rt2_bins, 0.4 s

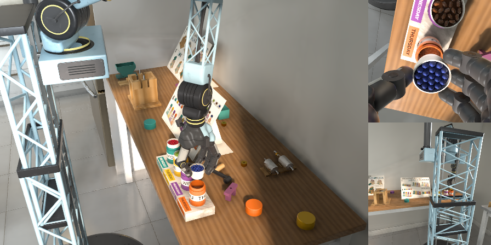R 420 -266 183, 1 1 -100, 94 35 1, 46, tips 0 -33 176, 30 26 177, 0 36 179, -30 25 177. Base. Camera 157 -1294 969, 18 85 -50, 97 -23 -3

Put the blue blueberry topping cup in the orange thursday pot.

0 127 127 106 129 125 128 203 128 128 128 128 128 128 128 128 128 128 128 128 128 128 128
